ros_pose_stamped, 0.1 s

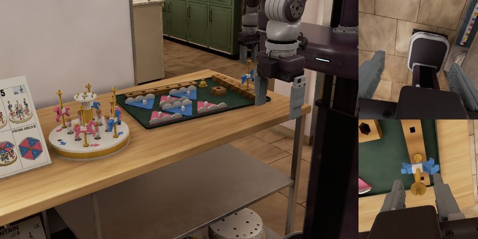R -144 -516 968, 0 1 -100, -99 14 0, 43. L 438 167 1108, 0 0 -100, 0 -100 0, 94. Base. Camera 1133 767 1466, -53 -75 -40, -81 58 -2
right_pose: {position: {x: -0.1438, y: -0.5159, z: 0.9677}, orientation: {x: -0.657, y: 0.753, z: 0.001, w: 0.003}}
right_gripper: {position: 0.0428}
left_pose: {position: {x: 0.4383, y: 0.1672, z: 1.1076}, orientation: {x: -1.000, y: 0.000, z: 0.001, w: 0.001}}
left_gripper: {position: 0.0940}
base: {forward: 0.0000, left: 0.0000, turn_left: 0.000}

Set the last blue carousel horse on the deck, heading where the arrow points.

right_pose: {position: {x: -0.1435, y: -0.5155, z: 0.9567}, orientation: {x: -0.657, y: 0.754, z: -0.001, w: -0.002}}
right_gripper: {position: 0.0357}
base: {forward: 0.0000, left: -0.0001, turn_left: 0.000}
